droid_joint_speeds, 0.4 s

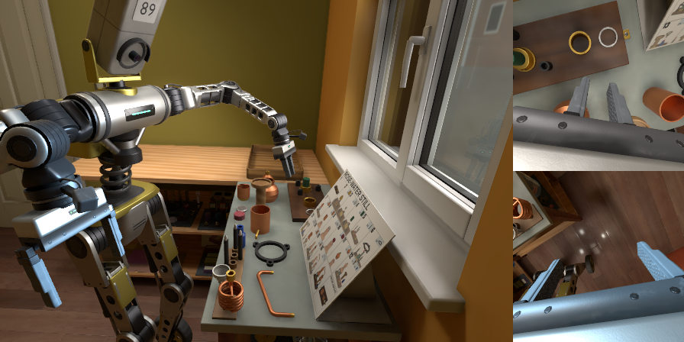R joints 134 101 -123 128 -95 93 -152, 323 -400 262, 20 0 -98, 0 -100 0, 110. L joints 103 75 -120 102 83 -55 19, 465 392 165, 32 -5 -95, -17 -99 0, 27. Torso joints 464. Base. Camera 695 -657 579, -31 88 -36, 94 34 2

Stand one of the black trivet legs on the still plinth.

[0.01, -0.01, 0.01, 0.00, 0.01, 0.02, 0.00, 0.00, 0.06, -0.23, -0.10, 0.59, -0.42, 0.03, 0.75, 0.75, -0.006, 0.000, 0.000, 0.000]
